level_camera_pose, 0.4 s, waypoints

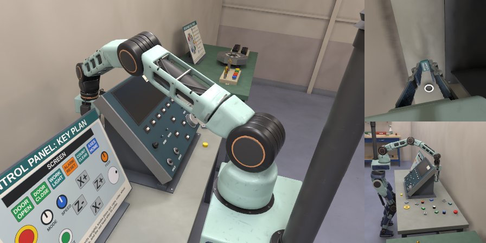R -303 619 961, -1 100 1, 99 1 -14, 23. Base. Camera 1480, 4 47 88, 100 -9 0
R424655490499600501599501486023 B500500500

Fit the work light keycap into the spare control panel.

R424615497492600503599508485014
